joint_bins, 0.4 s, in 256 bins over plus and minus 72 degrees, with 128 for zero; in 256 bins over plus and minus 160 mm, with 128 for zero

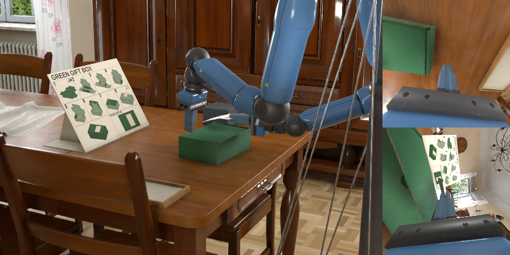R joints -31 -23 93 52 31 43, 452 -98 120, 99 12 1, -1 0 100, 0. L joints -14 7 108 -2 -106 14, 484 127 130, 14 1 -99, -2 100 0, 0. Torso joints 706. Base. Camera -587 1659 636, 55 -79 -26, -82 -57 0

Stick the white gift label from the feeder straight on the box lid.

109 131 124 147 144 112 0 128 128 128 128 128 128 1 128 128 128 128
